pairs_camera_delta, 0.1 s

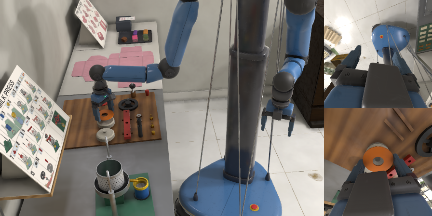R -276 27 1829, 5 82 57, 57 -49 66, 85. L 461 86 1532, 5 82 57, -90 -21 38, 94. Base. Camera 1115, -5 -82 -57

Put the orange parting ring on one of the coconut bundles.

R: position x=+0 y=+2 z=-1 rotation rx=-0.1 ry=+0.1 rz=+0.1 grip=-11 | L: position x=+0 y=+0 z=+0 | base forward=+0 left=+0 turn_left=+0.0
